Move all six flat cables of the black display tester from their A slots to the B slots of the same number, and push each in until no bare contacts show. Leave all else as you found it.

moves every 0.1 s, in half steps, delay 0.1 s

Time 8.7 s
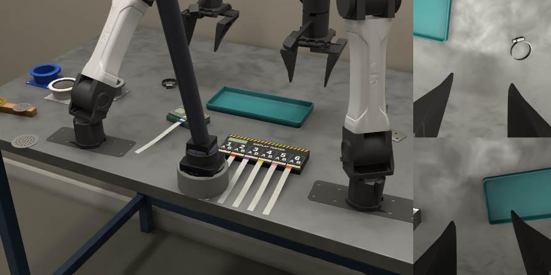C530 R556636535500600498408501540075 L496636591499600499408500540075

hold
R497500496500494500500
R492500489502488501500
R484502482504476502500
R477500474505466503500
R472500469507460503500
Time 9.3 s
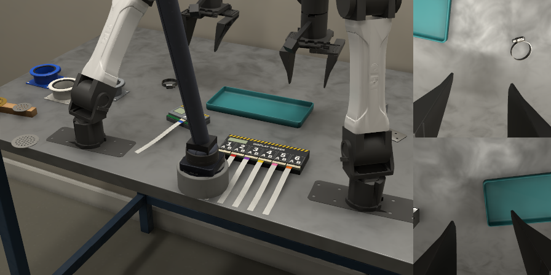C530 R555636534500600498406500534075 L496636591499600499408500540075

R471500467509458504500
R472502465509456504500
R472502465509456504500
R471502467507456503500
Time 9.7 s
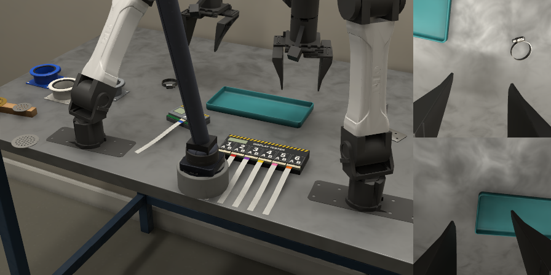C530 R550637529498600502401497510075 L496636591499600499408500540075

R471504467507456503500
R471506467507456503500
R472510465509456504500
R472510465509456504500
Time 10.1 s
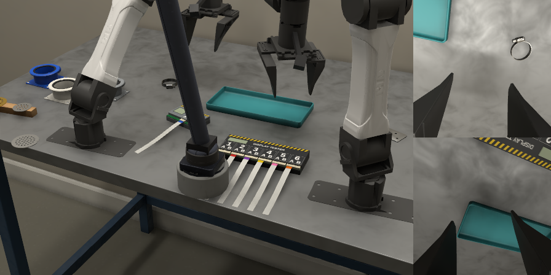C530 R545637523494600506401495484075 L496636591499600499408500540075

R472512465509456504500
R471514467507456503500
R470514464508456502500
R470516464508456502500
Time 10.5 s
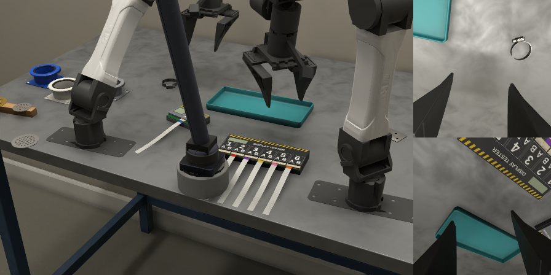C530 R541639518491599508408495462075 L496636591499600499408500540075

R469516463509456504500
R470518464509456504500
R472518465509456504500
R472520465507456503500
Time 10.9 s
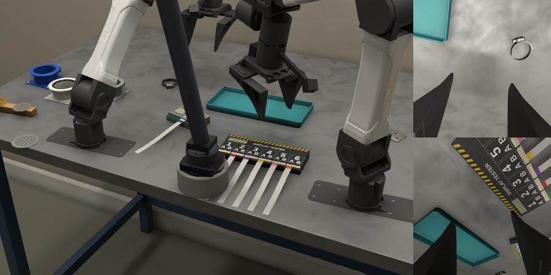C530 R535642511486598510423496436075 L496636591499600499408500540075

R471522467507456503500
R471524467507456503500
R472522469507458503500
R475520473507464503500
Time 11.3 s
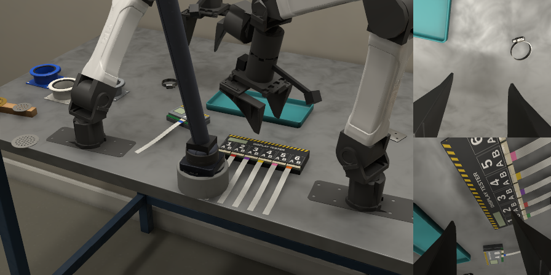C530 R530646505481598510442498419075 L496636591499600499408500540075

R480516477505472503500
R487512485504482502500
R493506490
hold
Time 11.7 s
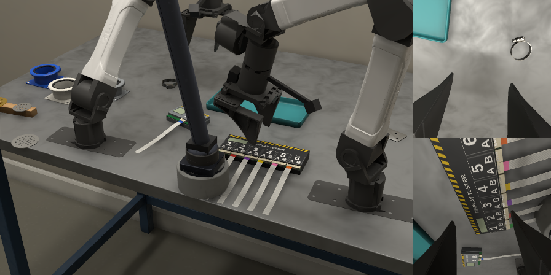C530 R527649501478597510457500410075 L496636591499600499408500540075

hold
R500504500
R504514497497498501500
R506526496495498502500
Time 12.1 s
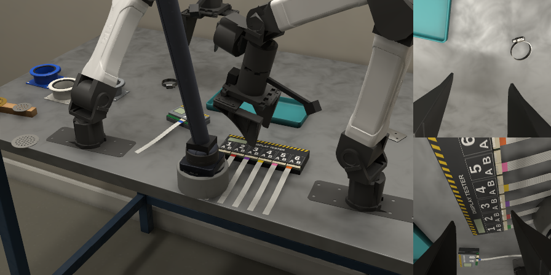C530 R527649501478597510458500409075 L496636591499600499408500540075

R509532495495498502500
R511532496495498502500
R506524496
R502516496
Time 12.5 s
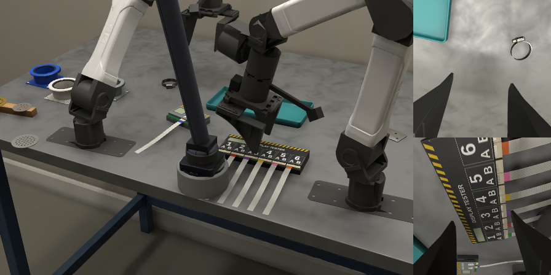C530 R528653500477597507459497409075 L496636591499600499408500540075

R501510498
hold
hold
hold
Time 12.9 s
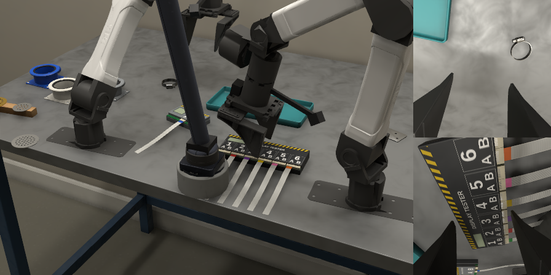C530 R528655500477597507459497409075 L496636591499600499408500540075

R497506496
R495510496
R496516498
R498518499
R498516499
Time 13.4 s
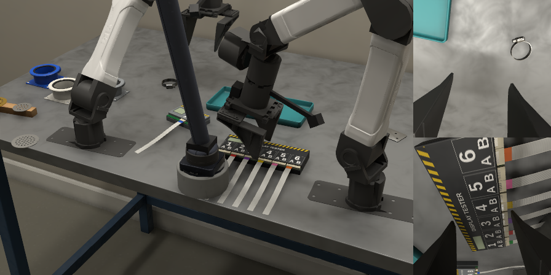C530 R528657500477597507459497409075 L496636591499600499408500540075

R498512499500500500460
R500506500500502500460
R499502497499500502460
R499502497497500501490
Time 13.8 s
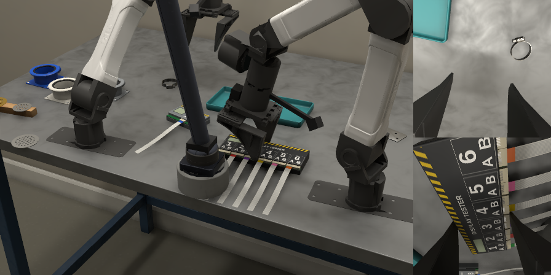C530 R528658500477597507459497409069 L496636591499600499408500540075

R499502497500500500490
R499502497500500500490
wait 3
R499488502501500503500
R498478508
R503474521
R508476544
R519482568
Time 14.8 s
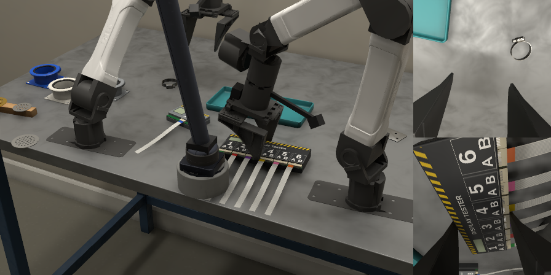C530 R528657500477597506459496409069 L496636591499600499408500540075

R525488584
R525492589504504502500
R517494585502506501500
R502492576504510502500
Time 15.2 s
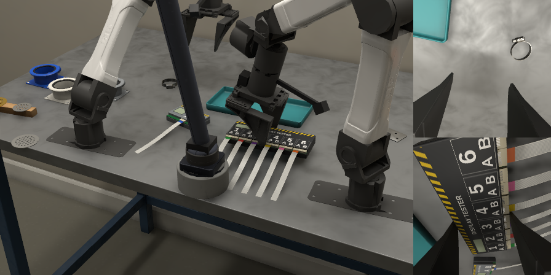C530 R532655511477597507459496409069 L496636591499600499408500540075

R488492563504512502500
R477496544504510502500
R474500528504508502500
R482508516
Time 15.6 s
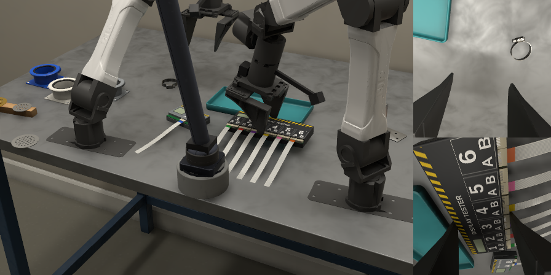C530 R533655522478597508454497411069 L496636591499600499408500540075

R489512508502504501500
R494514504
R497516501500500500510
hold
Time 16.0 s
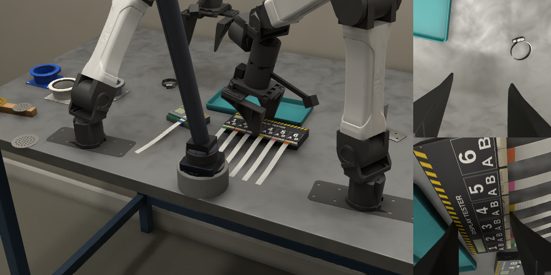C530 R530658524478597509451497413069 L496636591499600499408500540075

R498504499
R497490496
R499476497499502502500
R502462496500508500500
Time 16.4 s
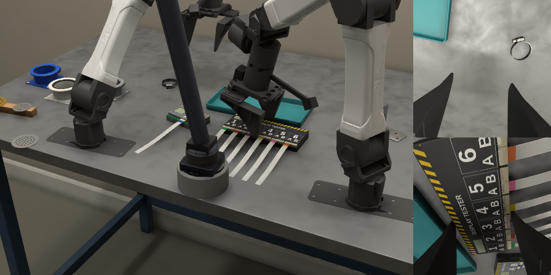C530 R530658524478597509451497413075 L496636591499600499408500540075

R503458495502518501500
R506464492503530499500
R509474485501536498500
R509482485500542500500
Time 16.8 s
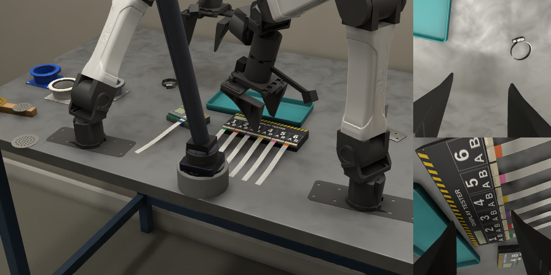C530 R531653522479597511443497418075 L496636591499600499408500540075

R508490482502544501480 L502500496
R508496479500544500500 L512498484495504496500
R512498479499544497462 L526496464490508489500
R512498479499544497500 L544494439483514479500
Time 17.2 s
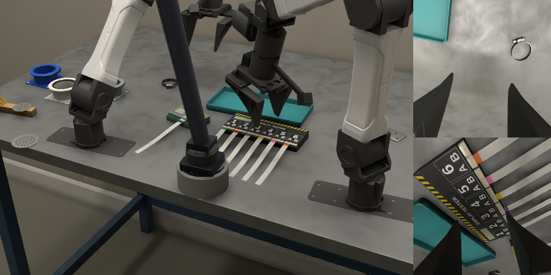C530 R532651520482597516424497435054 L497636590500600498409501541075

R514500475499544497485 L556490418479518475500
R514500475499544497500 L563488408476522471500
R513500477499544497500 L566488405474522470500
R512500479499544497500 L568490406475522468500
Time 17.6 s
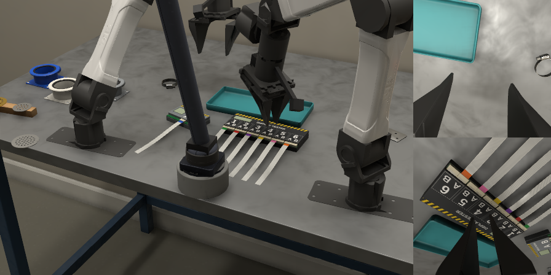C530 R534650517487597519411498454020 L504636580510599487413515547075

R512500479501544498500 L568492406475522468480
R512500479501544498500 L568490406475522468500
R513500477501546498500 L567490403474522470473
R511500476498546499500 L568492402474522470500
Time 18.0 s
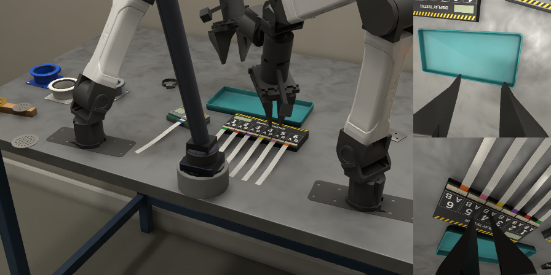C530 R536650513495597522402499482020 L518634562527591468426540554055

R511500476498544499500 L567496399475524468480
R510500478499544497500 L566504401475524468500
R512500479501544498500 L566514401475524468485
R512500479501546498500 L566528401473522468500
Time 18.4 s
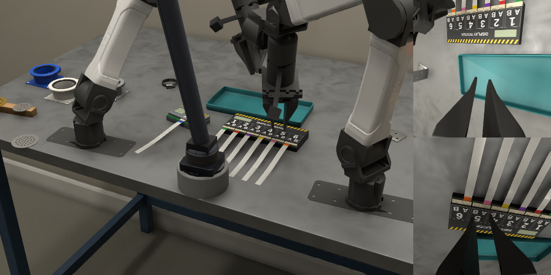C530 R538650510501598522400499508020 L529634545536579451442560555015

R512500479501544498500 L566544403472522469500
R512500479499542497500 L561554407472522474500
R511500481499538497500 L553556415475520477500
R508500482500532500500 L542550429480516482500
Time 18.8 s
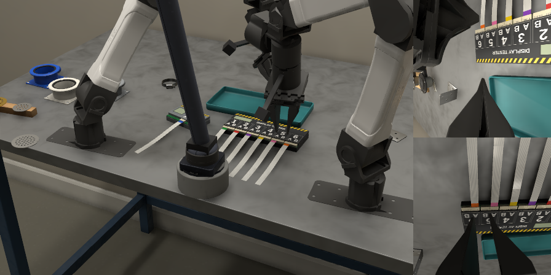C530 R539650507507597522405500531020 L540639531543565437460576551000

R506500487500524500500 L530540446486512487500
R504500491500516500500 L517524468491508491500
R503500495 L508514484
hold
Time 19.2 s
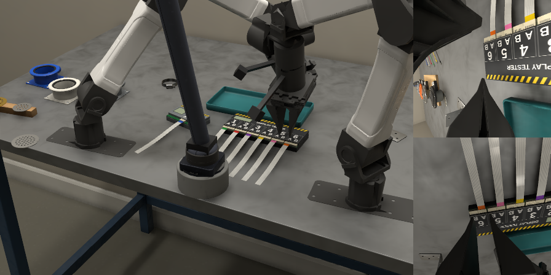C530 R541650505511597520412500548020 L547646520543553427473585546000

hold
R500510496499500497500 L494514489496502500500
R498518495 L491520481493502497500
R496522494496500498500 L490526480491502496500
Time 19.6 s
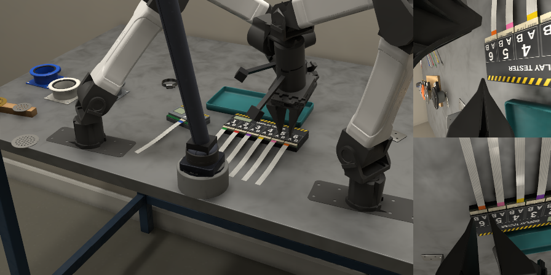C530 R541650504511597519413500549020 L548647519543552426476586545000

R495522496 L490524484491502496500
R496522498 L494520493
R498522499498502499500 L497522496
R503518499 L499524497
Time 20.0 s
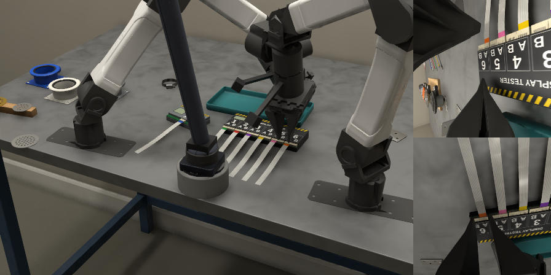C530 R540654504512598518413501549020 L546651517544547423478588542000

R504516500 L497528496499500502500
R504514500 L493536501504500506500
R502514501 L491542509509498509500
L490544507511498510500
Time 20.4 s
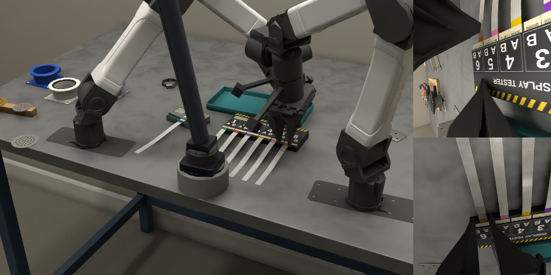C530 R541656504512598518413502550020 L547654517544546423479589541000

hold
hold
R499506502499500497500
R498510504
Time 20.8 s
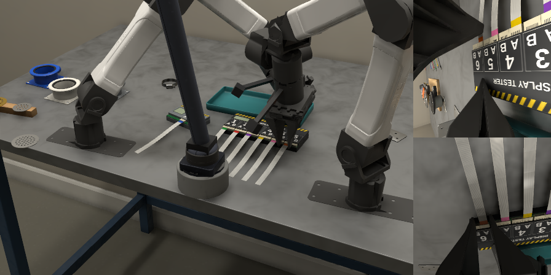C530 R540657504512598518413502550020 L547654517544547423479588542000

R499510506
R499506506
hold
hold
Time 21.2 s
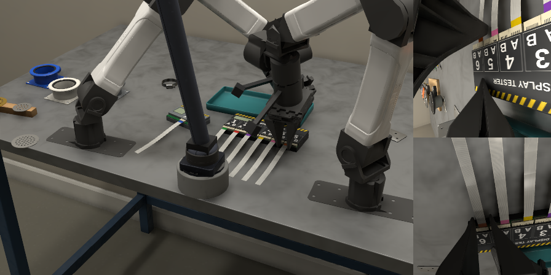C530 R540658504513598517414503550020 L547654517544547423479588542000

R501502503501500498480
hold
hold
hold
hold
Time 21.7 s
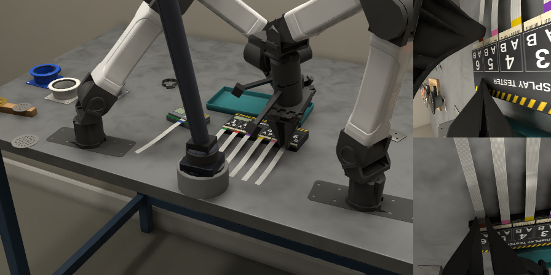C530 R540659504514598517413504550010 L547654517544547423479588542000

hold
R496502489495498502500 L487566518518496513500
R494502475489498506500 L485588528527494517500
R493502463483498508500 L483608536535492521500
R491502449476496509500 L480628548542490524500
R488502437471496511500 L475648559549488527500
R484500426465496513500 L470666570558488532500
R482500416461496513500 L465686579565486535500
R490500431467498509500 L461702588571486538500
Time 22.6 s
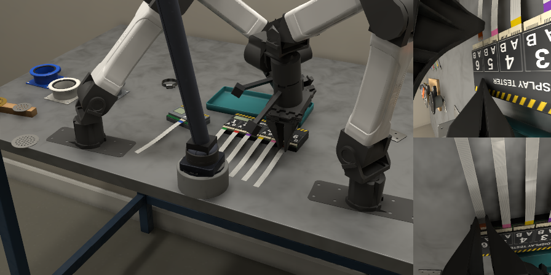C530 R540659502512598513413504549010 L546655518544548424478588543000

R498500457
R498498481492500503500 L463694584
R499498502503500499500 L466676572562488533500
R503498512507502499500 L469656561553488529500
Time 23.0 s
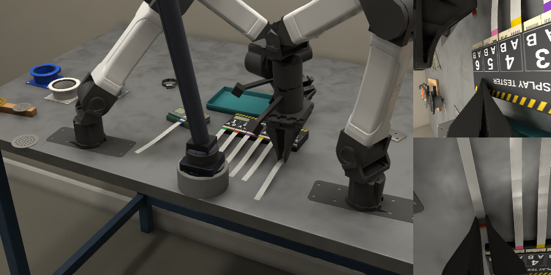C530 R538658492507600497412508547010 L546656518544549424477587543000

R505498518512502499500 L475638548545490526500
R507498523516502499500 L479616535535492523500
R513500533522504495500 L483590523526494519500
R521504541528506491500 L485566513517496515500
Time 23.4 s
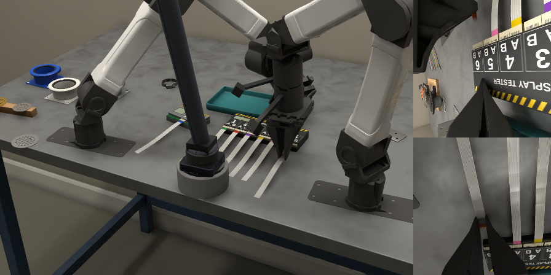C530 R539658494508600503412505548010 L547655517544548424478588543000

R521504536 L487562514516496514500
R516502523
R511500510504500500500
hold
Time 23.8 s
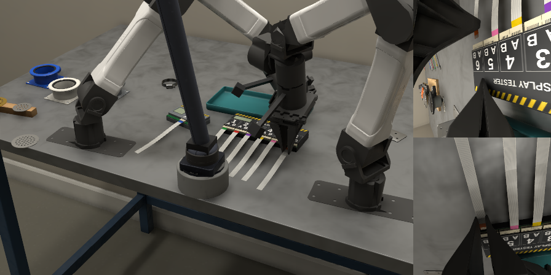C530 R541658500511598514414503550010 L547654517544547424478588542000

L485564513
hold
hold
R505502504500500500500
R506502505497500501500
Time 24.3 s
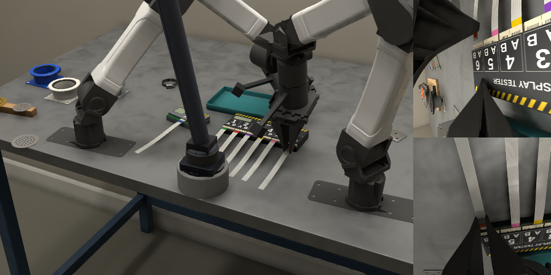C530 R542658500511598515413502550010 L547654517544548424478588542000

R505504504
R502502505499498502500
hold
hold
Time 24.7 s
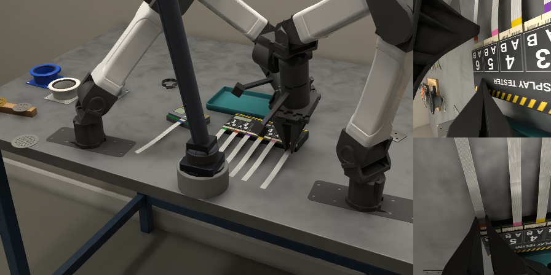C530 R543659501510599514413502550010 L547654517544548424478588542000

hold
R498500504494502504500
R496498503486502507500
hold
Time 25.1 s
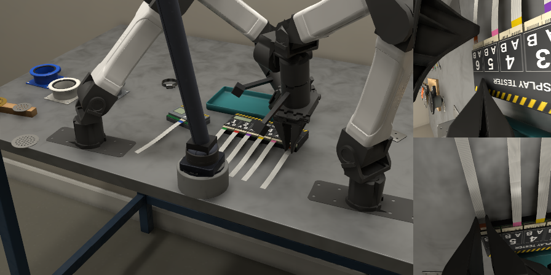C530 R543659501509599511413502550010 L547654517544548424478588542000

hold
R499498502497500501500
hold
hold
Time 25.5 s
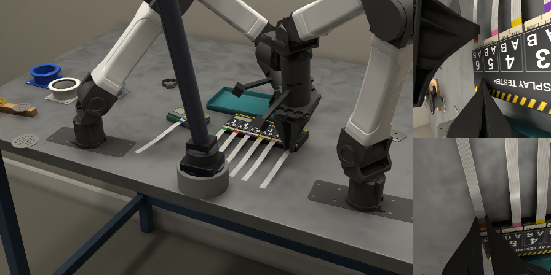C530 R542659501507599507414503550010 L547654517544548424478588542000

R497498501496500503500
R496498498493500506500
R495498497489500508500
R497498496485500508500
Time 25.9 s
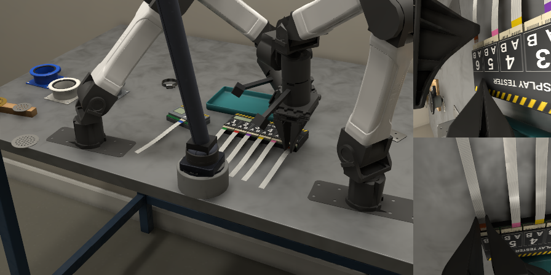C530 R542658501506600504414503550010 L547654517544548424478588542000

R498498499484500510500
R499498502487500509500
hold
R498498504496500503500
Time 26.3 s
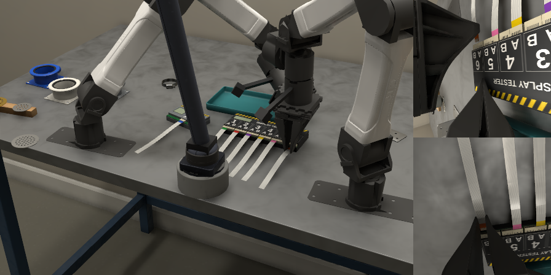C530 R542658500501600496414503550010 L547654517544548424478588542000

R499498502497500501500
hold
hold
R499498502503496499500
R498498504506494496500
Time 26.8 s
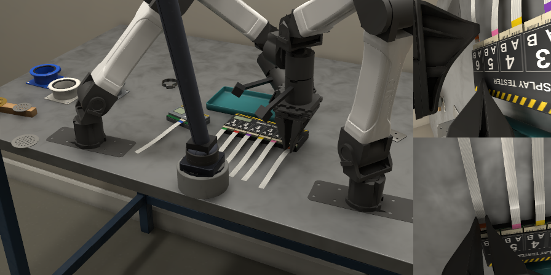C530 R542658500500600495413503550010 L547654517544548424478588542000

R498498504506496496500
hold
hold
hold
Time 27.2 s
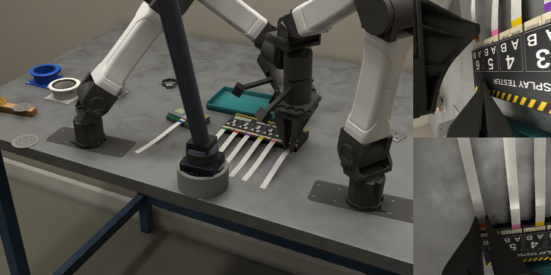C530 R542658501502600497413503548010 L547654517544548424478588542000

R501496503502502501500
R503496504502506501500
R503496504
hold
hold
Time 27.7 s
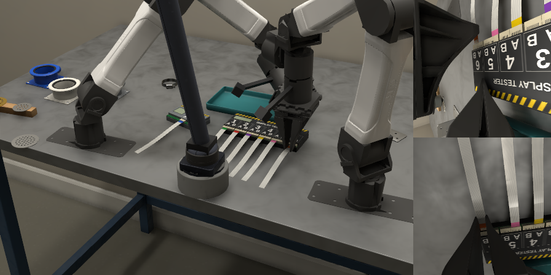C530 R542658501501600498413503550010 L547654517544548424478588542000

hold
R503500512507502499500 L482564509515498516500
R507500528515502496500 L477570507516498518500
R510500544521502492500 L464594510520498527500
R516500565529504489500 L448624513527498537500
R524498591540506486500 L426660516537500548500
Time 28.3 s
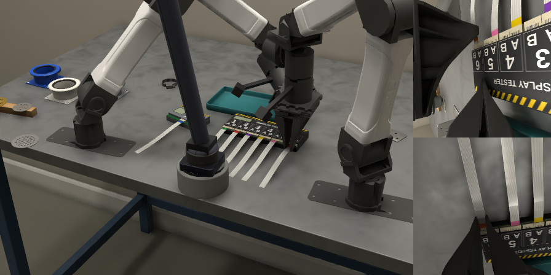C530 R542658502501600499414502550010 L546655517543548423478588542000

R533494617551508482500 L405692519545502559500
R537488648560510480500 L390710517548504567500
R540484673572514478500 L379722518552504573500
R540482678575516478500 L377722517552504573500
R540480678 L379720518
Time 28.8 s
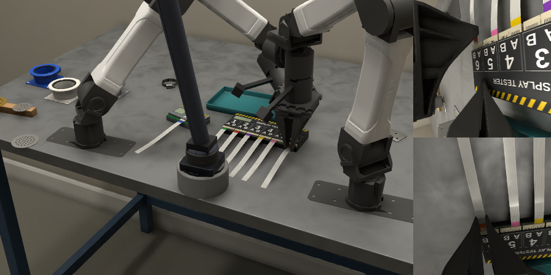C530 R542658502501600499413501549010 L546656516542549423477587543000

R539480675
R536480667574516479500 L382714520
R532484643562512481500 L402694520546502561500
R526490614549510485500 L424668522541500550500
R521496583536508488500 L447634519531498539500
R515498553523506493500 L468600516522496528500
R507498523509504495500 L480582519519494520500
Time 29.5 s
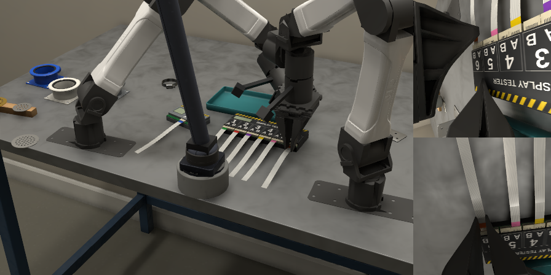C530 R542658502501600498413502549010 L546655517543548424478588543000

R501496498498502499500 L488568521517494515500
R501496494496502500500 L491566520
hold
L490568517
L490568517521496512500
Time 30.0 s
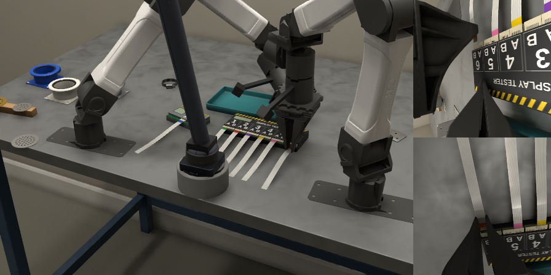C530 R542658500501600494413503549010 L547654517544547423478588541000

hold
hold
R498500508502500501500
R498500508504500502500
hold
R499498506
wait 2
R507500514505502498500 L486566511517496515500
